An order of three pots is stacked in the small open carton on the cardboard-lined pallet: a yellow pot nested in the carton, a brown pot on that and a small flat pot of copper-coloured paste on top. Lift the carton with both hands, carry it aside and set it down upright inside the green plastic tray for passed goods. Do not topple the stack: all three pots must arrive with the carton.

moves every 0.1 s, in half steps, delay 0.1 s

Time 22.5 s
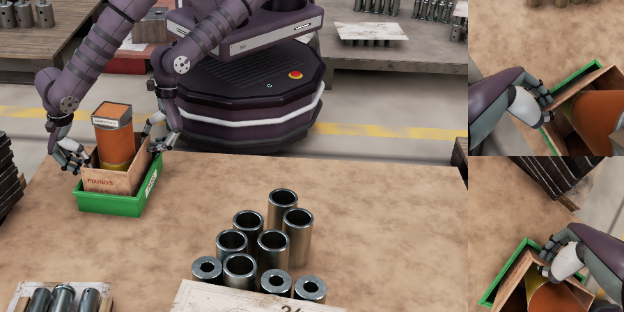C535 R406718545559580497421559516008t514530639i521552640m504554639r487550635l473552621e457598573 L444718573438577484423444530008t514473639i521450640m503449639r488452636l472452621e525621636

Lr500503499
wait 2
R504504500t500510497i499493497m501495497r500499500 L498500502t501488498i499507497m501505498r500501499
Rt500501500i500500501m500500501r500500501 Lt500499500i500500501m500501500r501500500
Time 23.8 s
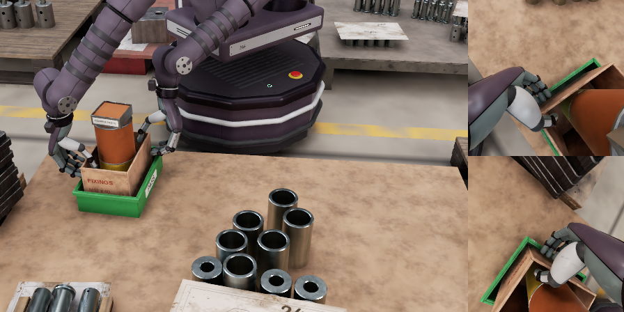C535 R407719545561579496423561516035t515517640i521567640m504567640r487567635l473569621e456599573 L444717573436575485425441531036t515483639i521432640m503433640r487432636l472432621e526621636

R498454500 L500456502
R498434500 L502436502
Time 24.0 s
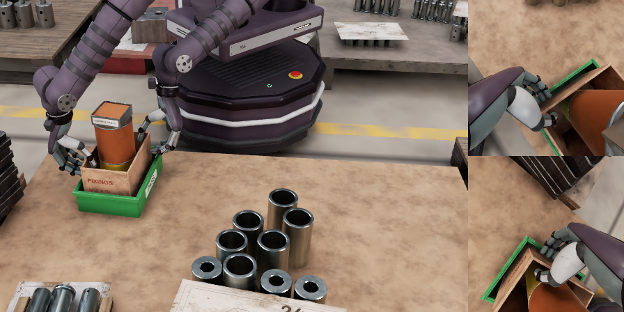C535 R406717545561579496423561516034t515517640i521567640m504567640r487567635l473569621e456598574 L444715573435575485425441531034t515482639i521433640m504433641r487433636l472430621e527620636

R492420503 L510422501
R480416504 L520418498
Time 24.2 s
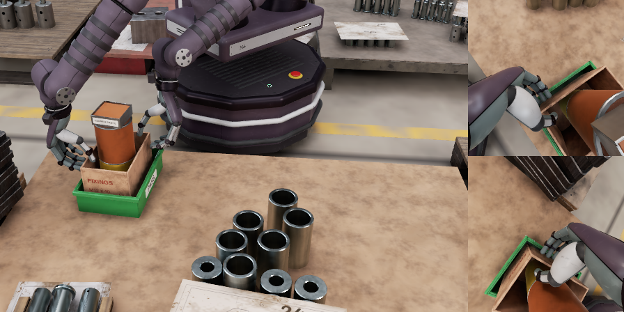C535 R406711545561579496423561516034t515518640i521567640m504567640r487567635l473569621e457594574 L444710573436575485425441531034t515482639i521433640m504433641r487433636l472430621e528617635

R464420507 L536420495
R448426508 L550426494
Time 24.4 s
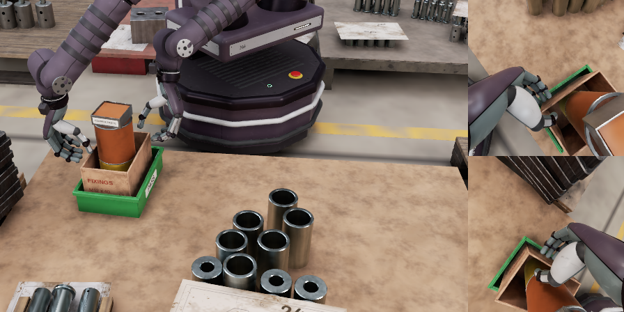C535 R405705545561579496422561516034t515518640i521567640m504567640r487567635l473569621e457590576 L445704573436575485425441531034t515482639i521433640m504433641r487433636l472430621e530612635

R440438509 L560438491e556444496
R440450509 L562450493
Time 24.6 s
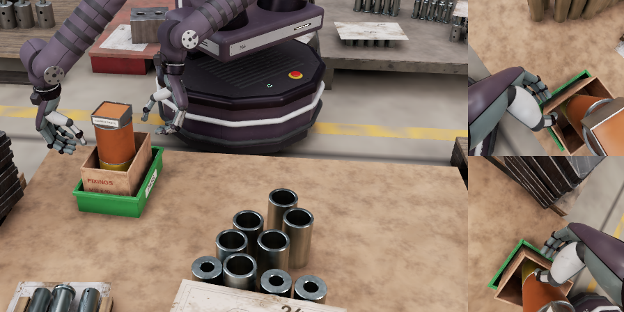C535 R402700545561579496422561516034t515517640i521567640m504567640r487567635l473569621e456587577 L448699572436575485425441531034t515482639i521433640m504433641r487433636l472430621e535607634

R448464508 L552466494
R460476507 L540476497
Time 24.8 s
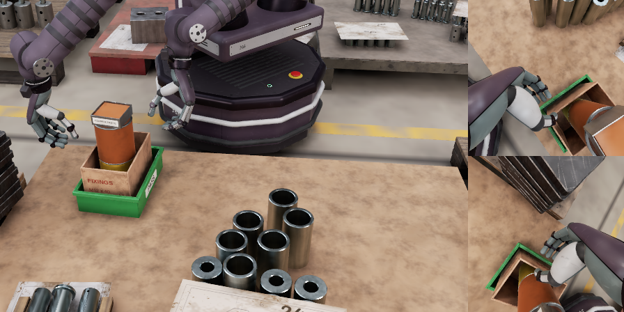C535 R396695546561579496422561516034t515518640i521567640m504567640r487567635l473569621e453586578 L455694571436575485425442531034t515482639i521433640m504433641r487433636l472430621e539602634

L524486498
R488492503
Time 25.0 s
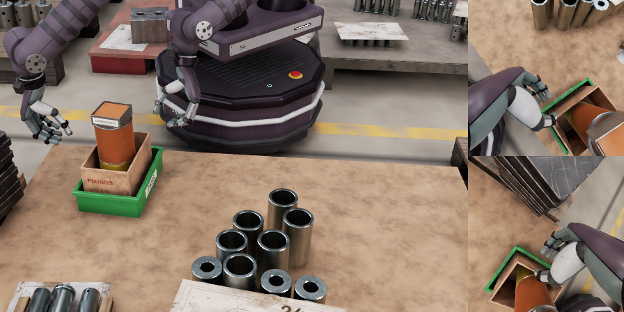C535 R392693547561579496423561516034t515518640i521567640m504567640r487567635l473569621e451586579 L458693571436575485425441531034t515482639i521433640m504433641r487433636l472430621e543600634

hold
hold
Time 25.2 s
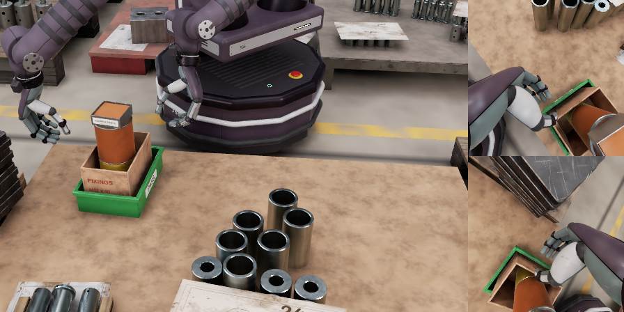C535 R392693547561579496423561516034t515518640i521567640m504567640r487567635l473569621e450587579 L459692571436575485425441531034t515482639i521433640m504433641r487433636l472430621e544599633

hold
hold
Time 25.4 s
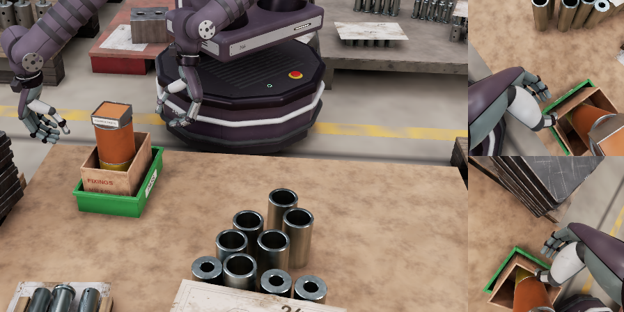C535 R391693547561579496423561516034t515518640i521567640m504567640r487567635l473569621e450587579 L459692571436575485425441531034t515482639i521433640m504433641r487433636l472430621e544599633

hold
hold
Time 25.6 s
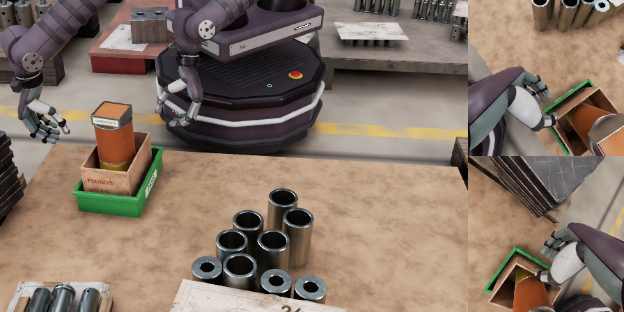C535 R391693547561579496423561516034t515518640i521567640m504567640r487567635l473569621e450587579 L459692571436575485425441531034t515482639i521433640m504433641r487433636l472430621e544599633

hold
hold
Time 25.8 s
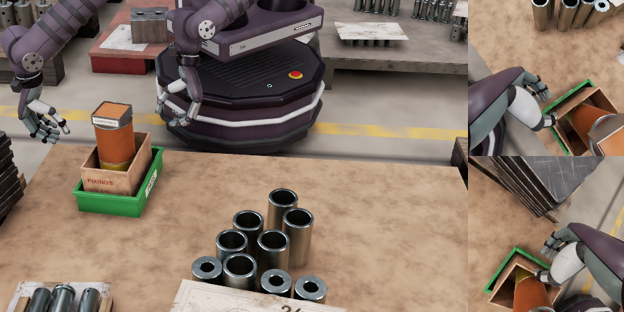C535 R391693547561579496423561516034t515518640i521567640m504567640r487567635l473569621e450587579 L459692571436575485425441531034t515482639i521433640m504433641r487433636l472430621e544599633

hold
hold
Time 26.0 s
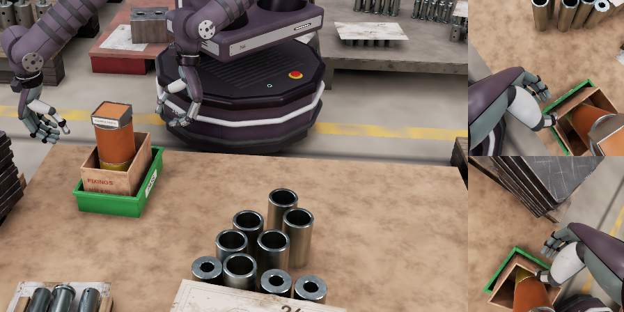C535 R391693547561579496423561516034t515518640i521567640m504567640r487567635l473569621e450587579 L459692571436575485425441531034t515482639i521433640m504433641r487433636l472430621e544599633

done
